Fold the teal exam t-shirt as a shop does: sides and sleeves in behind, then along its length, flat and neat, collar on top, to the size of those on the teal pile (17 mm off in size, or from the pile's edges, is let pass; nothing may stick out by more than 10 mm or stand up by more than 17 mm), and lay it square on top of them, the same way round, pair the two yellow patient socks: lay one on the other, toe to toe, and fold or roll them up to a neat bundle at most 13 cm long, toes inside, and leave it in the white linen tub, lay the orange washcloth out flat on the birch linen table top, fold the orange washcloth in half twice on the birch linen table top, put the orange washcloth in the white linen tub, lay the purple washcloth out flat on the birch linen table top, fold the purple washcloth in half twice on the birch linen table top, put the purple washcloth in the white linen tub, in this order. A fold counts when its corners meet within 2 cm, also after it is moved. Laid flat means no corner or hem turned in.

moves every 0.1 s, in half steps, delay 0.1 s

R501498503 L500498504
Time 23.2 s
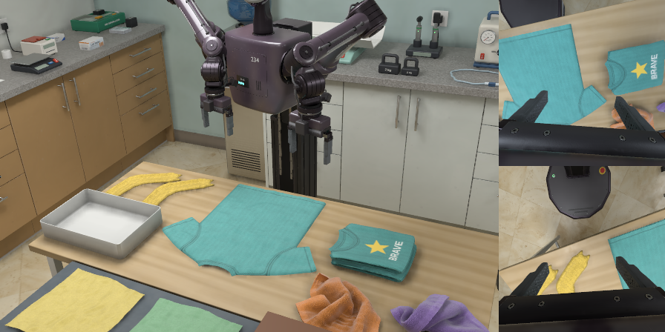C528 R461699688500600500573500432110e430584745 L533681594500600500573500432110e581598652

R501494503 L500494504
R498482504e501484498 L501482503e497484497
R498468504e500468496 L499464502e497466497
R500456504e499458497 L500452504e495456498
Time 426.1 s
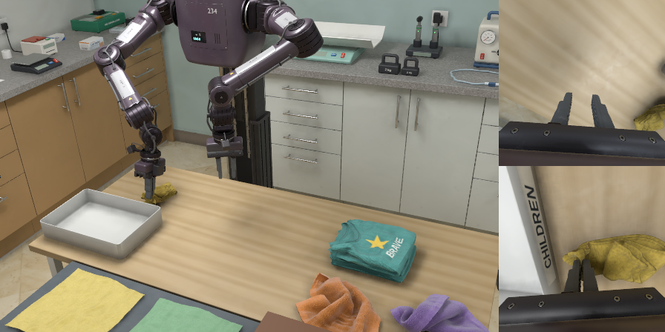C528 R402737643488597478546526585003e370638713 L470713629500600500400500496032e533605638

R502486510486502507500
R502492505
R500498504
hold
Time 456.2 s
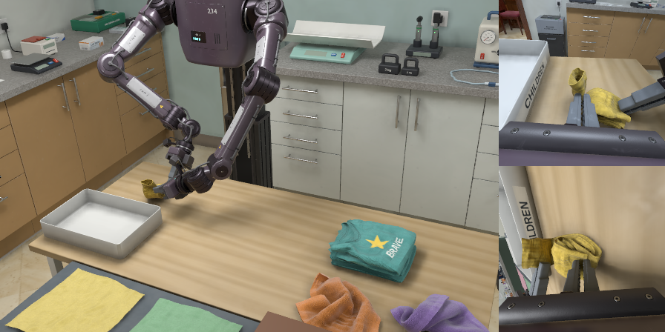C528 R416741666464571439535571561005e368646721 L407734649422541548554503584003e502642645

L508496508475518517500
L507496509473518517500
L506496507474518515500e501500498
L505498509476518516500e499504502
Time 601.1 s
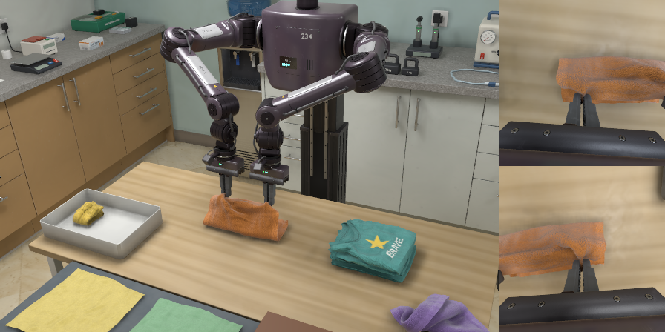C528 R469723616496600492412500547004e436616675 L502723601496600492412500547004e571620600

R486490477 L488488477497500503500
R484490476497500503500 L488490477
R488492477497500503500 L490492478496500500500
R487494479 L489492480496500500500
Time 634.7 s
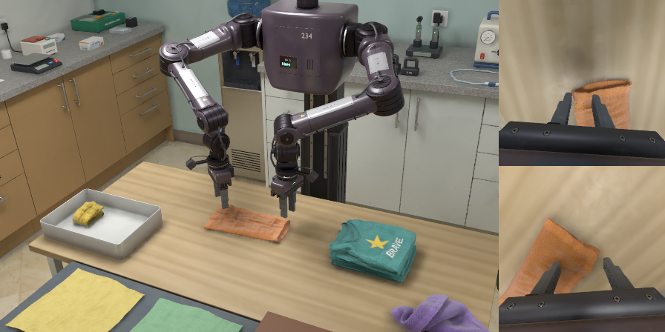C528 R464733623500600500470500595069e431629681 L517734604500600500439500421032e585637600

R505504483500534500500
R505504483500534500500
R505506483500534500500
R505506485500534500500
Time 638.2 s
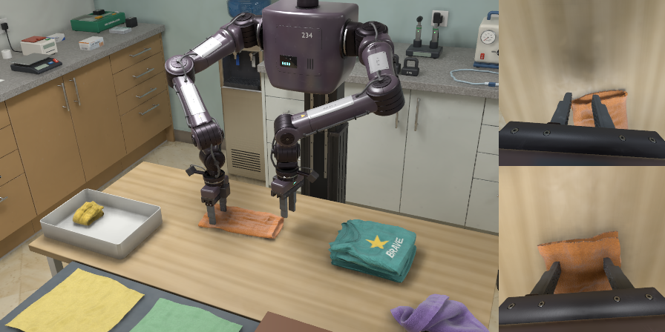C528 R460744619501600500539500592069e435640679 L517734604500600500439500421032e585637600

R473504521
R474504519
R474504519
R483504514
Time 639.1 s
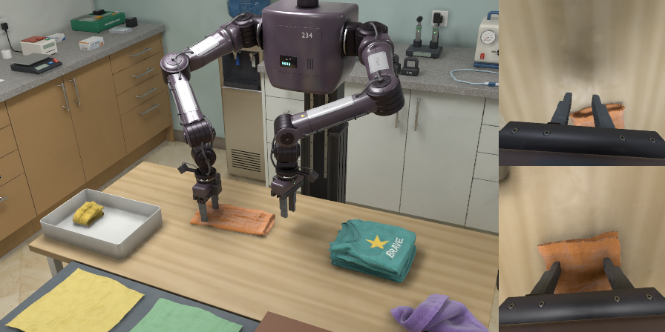C528 R454744623501600500539500592069e431639684 L517734604500600500439500421032e585637600

B488476500
B483467500
B479459499
B476453499
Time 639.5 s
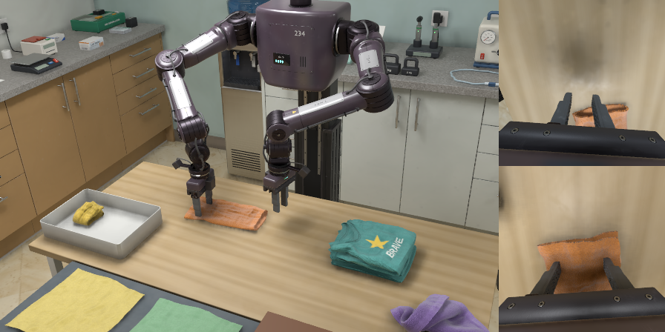C528 R447744633501600500539500592069e425639693 L510734614500600500439500421032e579637609

B474448500
B472444500
B470442500
B470442499
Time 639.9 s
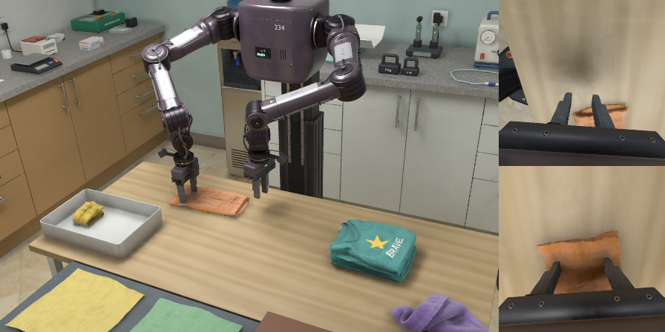C528 R431744655501600500539500592069e410639714 L495734636500600500438500421032e564637630

B471444499
B472446499
B474450500
B478457500
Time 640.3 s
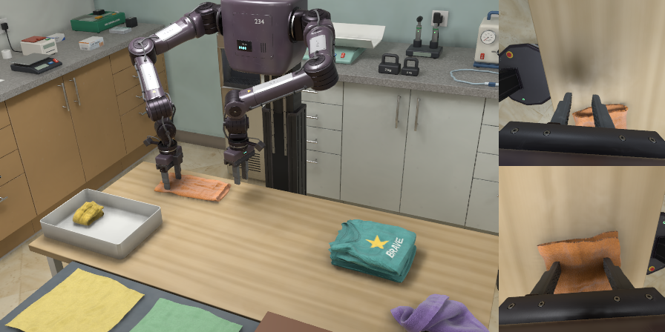C528 R415744679501600500539500592069e394639737 L478734660500600500438500421032e548637653

B482464500
B486472500
B490481500
B495491499
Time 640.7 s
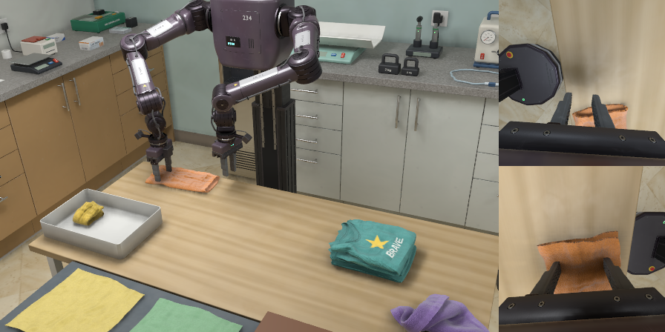C528 R405744693501600499539500592069e384639753 L469734673500600500438500421032e538637668

hold
hold
hold
hold
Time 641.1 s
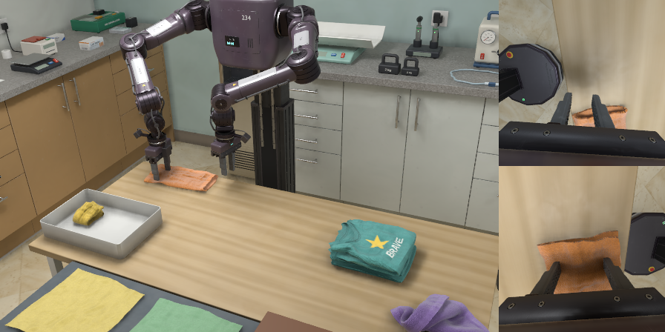C528 R405744694500600500540500592069e382639755 L468734674500600500438500421032e536637670

hold
hold
hold
R499498502
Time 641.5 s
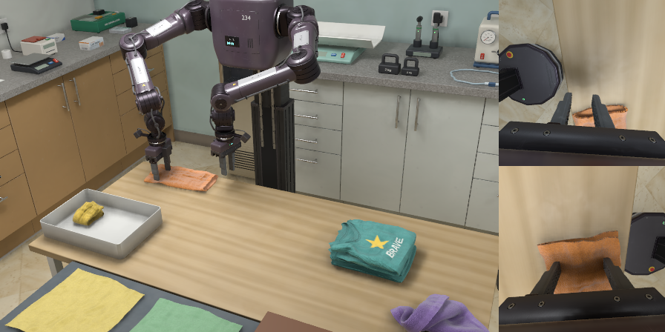C528 R405744694500600500540500592069e382639755 L468734675500600500438500421032e536637670

R495498507
R487500510
R481502514500502500500
R478500516
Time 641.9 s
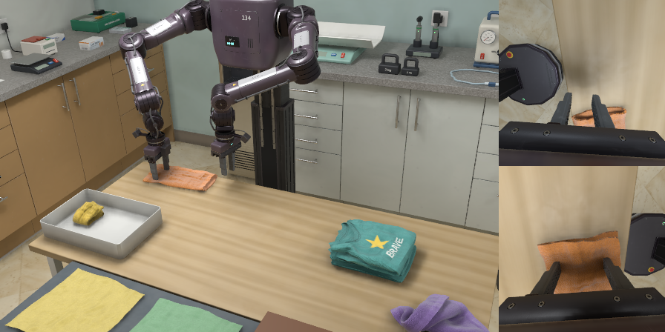C528 R403744695501600500540500592069e382639756 L468734674500600500438500421032e536637670

R477500518500502500500
R474500519499504502500
R472500520
R472500520500502500500
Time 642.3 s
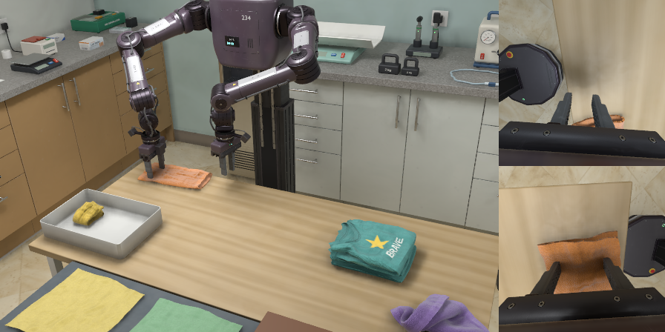C528 R398744698500600500542500591069e379638760 L468734674500600500438500421032e536637670

R472500520500504500500
R469500521
R469500521500502500500
R470500519500502500500
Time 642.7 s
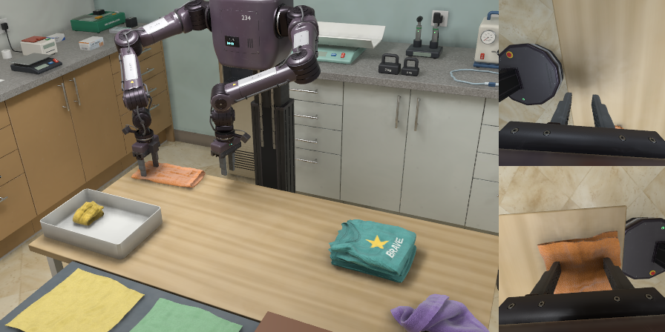C528 R391744702500600500544500590069e376637765 L468734674500600500438500421032e536637670

R472500520500504500500
R472500520
R472500518501502503500
R475500517501502503500
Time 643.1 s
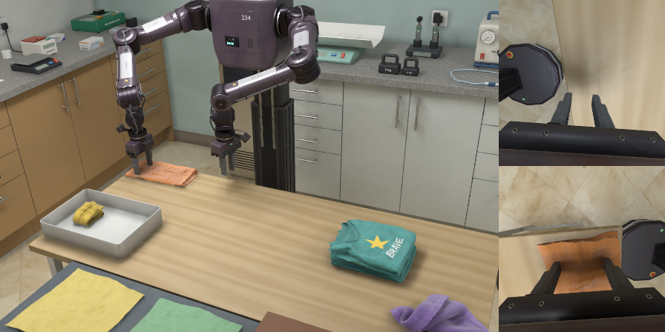C528 R384744706501600500546500589069e374637769 L468734674500600500438500421032e536637670

R478500516500502500500
R480500515500502500500
R481500514
R484500512500502500500
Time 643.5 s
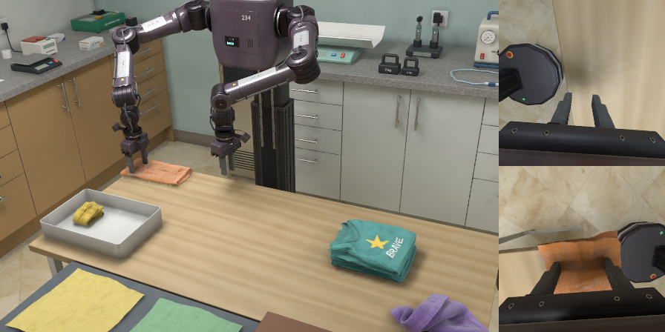C528 R379744709500600500547500588069e373636773 L468734674500600500438500421032e536637670

hold
hold
R502500501
Re503496488
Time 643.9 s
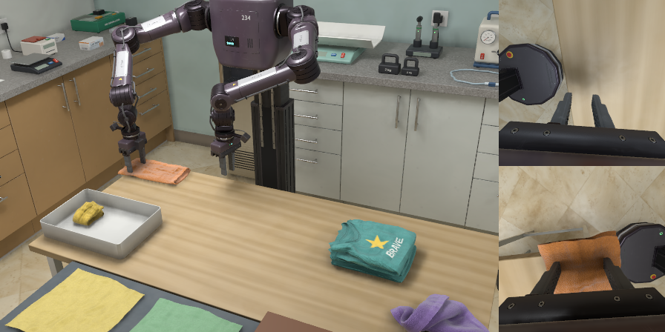C528 R377744710500600500548500588069e372636774 L468734674500600500438500421032e536637670

hold
hold
R502482501499500502495
R502464501
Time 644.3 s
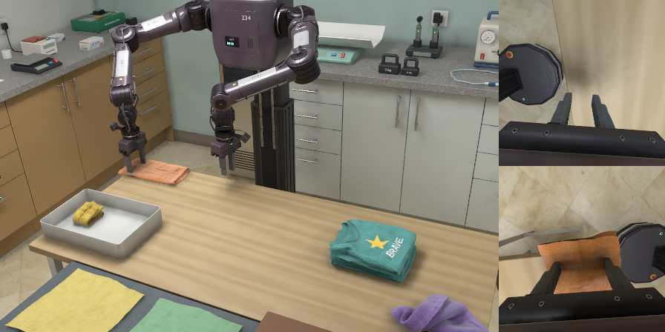C528 R377744711500600500548500588069e372635773 L468734674500600500438500421032e536637670

R502460501497504501500
R503466503495508502495
R500472511492512503495
R498476519489516504495
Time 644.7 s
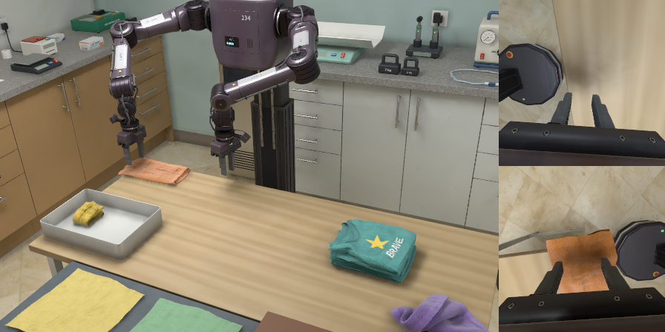C528 R377736711499600497551503586059e370632777 L468734674500600500438500421032e536637670

R497478527489518504495
R497478531489518504495
R496484533487518505495
R499490532487520505495
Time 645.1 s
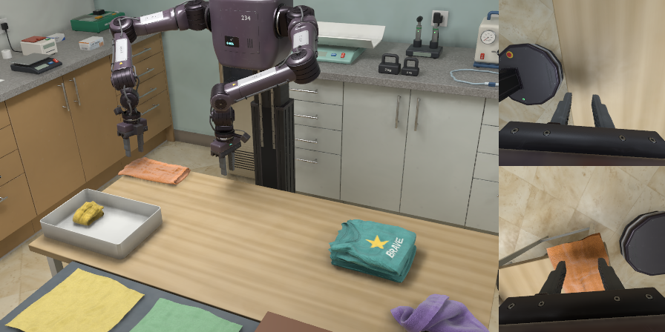C528 R376731717494599489562512577049e368630788 L468734675500600500438500421032e536637670

R501494527486520503495
R503496519485520500495
R504498517484522497500
R505498518484524497500
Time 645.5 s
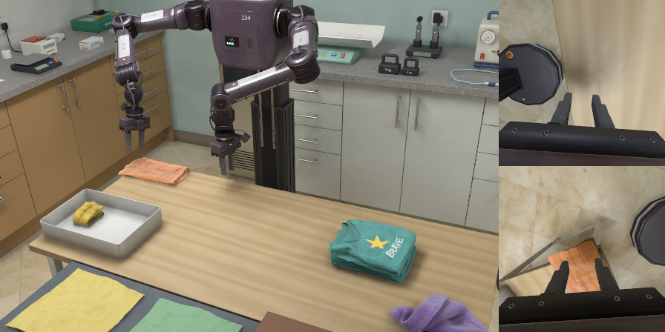C528 R376731722491597479573521565042e367629801 L468734675500600500438500421032e536637670

R505496518484524497500
R505496518482522496500
R505498518482522496500
R505498518482524496500
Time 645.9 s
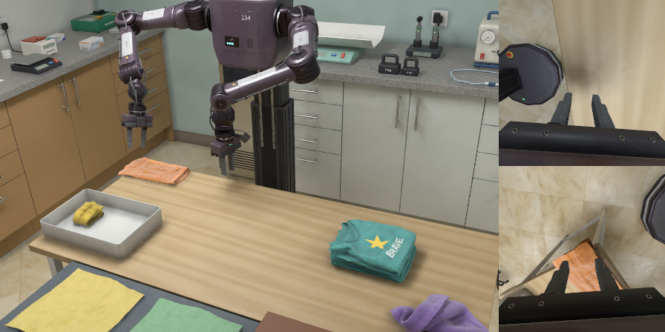C528 R376730726488594469584526547042e368629811 L468734675500600500438500421032e536637670

R506498516481526498500
R506498516481526498500
R506498516482526496500
R505498513479526497500
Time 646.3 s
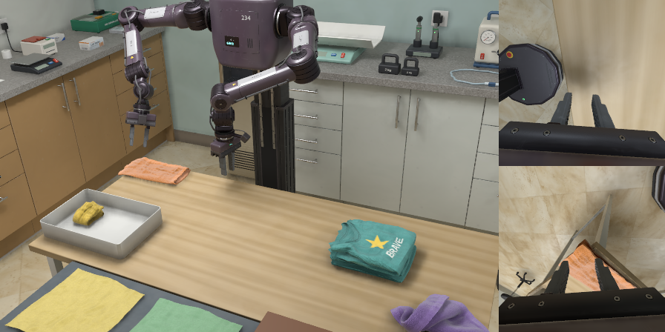C528 R377730729483589459592529526042e370627820 L468734674500600500438500421032e536637670

R504498511479526497500
R504498511480526496500
R505496509479526493500
R505498509479524489500
